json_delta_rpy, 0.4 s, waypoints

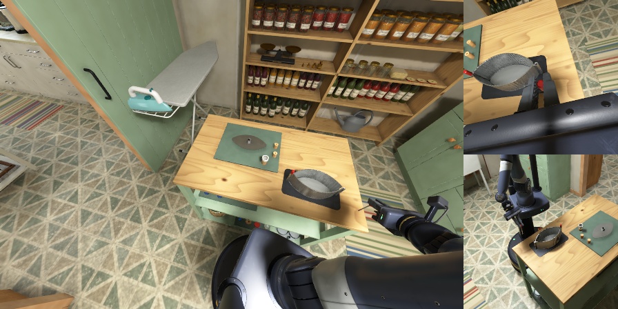R 404 -155 993, 70 23 -68, 31 -95 0, 11. Base. Camera 4 189 1524, 51 29 -81, 49 -87 0

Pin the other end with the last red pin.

{"arm": {"position": {"x": 86.7, "y": 46.8, "z": -11.7}, "grip": 0.00}}
